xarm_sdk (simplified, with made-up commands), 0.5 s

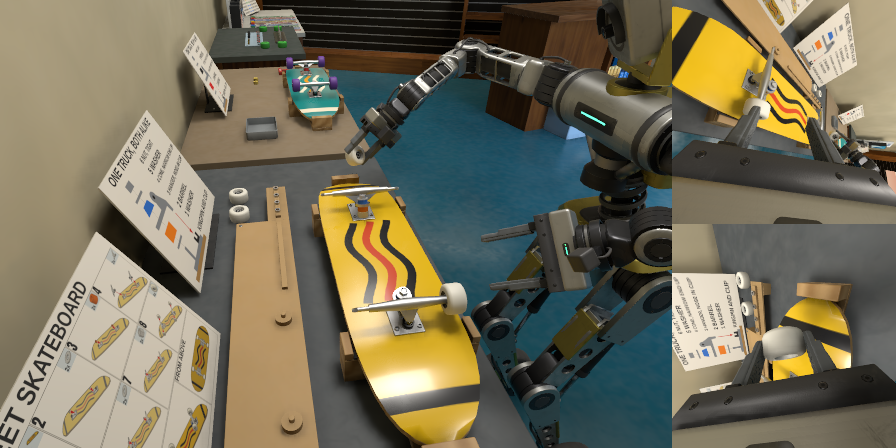R 529 -322 150, 70 4 -72, -69 -24 -68, 52. L 430 264 223, 71 -50 -50, 0 -70 71, 64. Base. Camera 756 740 645, -13 -82 -56, -99 16 -1
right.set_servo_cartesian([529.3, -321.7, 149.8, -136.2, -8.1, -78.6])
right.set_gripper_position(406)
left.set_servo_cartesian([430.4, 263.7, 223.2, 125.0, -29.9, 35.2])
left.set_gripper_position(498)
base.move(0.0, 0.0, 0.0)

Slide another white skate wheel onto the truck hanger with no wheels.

right.set_servo_cartesian([491.0, -239.8, 182.9, -161.9, -44.6, -37.7])
right.set_gripper_position(331)
left.set_servo_cartesian([430.3, 263.8, 223.3, 125.0, -29.9, 35.2])
base.move(0.1, 0.0, 0.0)
